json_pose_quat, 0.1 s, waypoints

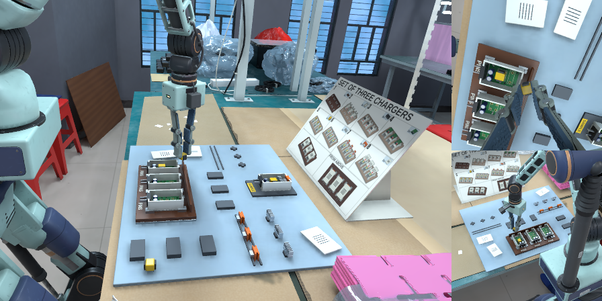R 401 139 95, 1 1 -100, 86 51 1, 18. Base. Camera 290 -722 489, 24 88 -41, 97 -23 8
{"arm": {"position": [0.401, 0.139, 0.095], "rotation": [0.001, 0.496, 0.868, 0.004], "gripper": 0.018}, "base": [0.000, 0.000, 0.000]}

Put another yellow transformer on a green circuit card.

{"arm": {"position": [0.374, 0.101, 0.091], "rotation": [0.001, 0.637, 0.771, 0.000], "gripper": 0.013}}
